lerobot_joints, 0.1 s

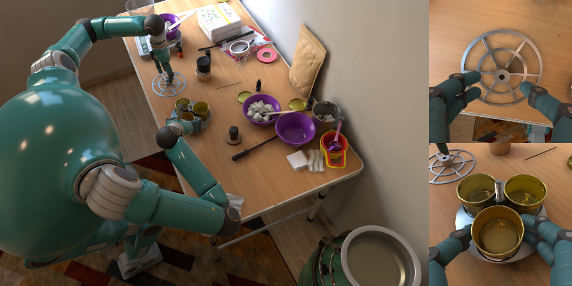R joints 73 41 -60 137 -164 76 -41, 425 55 35, 51 56 -65, 74 -67 0, 55, tips 0 -40 145, 12 31 147, -12 33 147. L joints 63 72 -18 120 -102 105 -38, 462 292 55, 0 0 -100, -1 -100 0, 50, tips 0 34 145, 12 -33 146, -12 -33 146. Torso joints 230. Base. Camera 163 -665 1030, 25 49 -84, 85 -52 -5
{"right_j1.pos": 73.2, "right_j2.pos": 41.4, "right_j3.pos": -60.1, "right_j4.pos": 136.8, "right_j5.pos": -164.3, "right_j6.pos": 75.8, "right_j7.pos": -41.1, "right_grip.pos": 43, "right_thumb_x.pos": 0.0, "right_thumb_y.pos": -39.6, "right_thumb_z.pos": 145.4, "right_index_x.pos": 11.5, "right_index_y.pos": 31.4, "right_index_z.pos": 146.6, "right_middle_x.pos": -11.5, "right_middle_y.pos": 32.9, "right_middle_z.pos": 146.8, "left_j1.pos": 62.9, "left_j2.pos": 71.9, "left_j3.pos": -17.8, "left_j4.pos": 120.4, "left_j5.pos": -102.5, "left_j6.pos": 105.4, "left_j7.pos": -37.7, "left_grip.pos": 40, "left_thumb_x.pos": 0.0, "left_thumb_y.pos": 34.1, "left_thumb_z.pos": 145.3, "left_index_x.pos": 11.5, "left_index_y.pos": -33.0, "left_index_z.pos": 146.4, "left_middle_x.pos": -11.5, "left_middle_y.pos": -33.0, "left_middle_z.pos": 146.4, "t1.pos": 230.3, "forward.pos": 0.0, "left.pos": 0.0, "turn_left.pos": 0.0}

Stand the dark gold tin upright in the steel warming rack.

{"right_j1.pos": 73.2, "right_j2.pos": 41.4, "right_j3.pos": -60.1, "right_j4.pos": 136.8, "right_j5.pos": -164.2, "right_j6.pos": 75.8, "right_j7.pos": -41.1, "right_grip.pos": 32, "right_thumb_x.pos": 0.0, "right_thumb_y.pos": -35.2, "right_thumb_z.pos": 145.2, "right_index_x.pos": 11.5, "right_index_y.pos": 28.5, "right_index_z.pos": 146.4, "right_middle_x.pos": -11.5, "right_middle_y.pos": 28.9, "right_middle_z.pos": 146.5, "left_j1.pos": 63.0, "left_j2.pos": 72.3, "left_j3.pos": -18.7, "left_j4.pos": 120.4, "left_j5.pos": -102.6, "left_j6.pos": 104.4, "left_j7.pos": -37.6, "left_grip.pos": 37, "left_thumb_x.pos": 0.0, "left_thumb_y.pos": 30.1, "left_thumb_z.pos": 145.4, "left_index_x.pos": 11.5, "left_index_y.pos": -29.2, "left_index_z.pos": 146.5, "left_middle_x.pos": -11.5, "left_middle_y.pos": -29.2, "left_middle_z.pos": 146.5, "t1.pos": 230.0, "forward.pos": 0.0, "left.pos": 0.2, "turn_left.pos": 0.0}
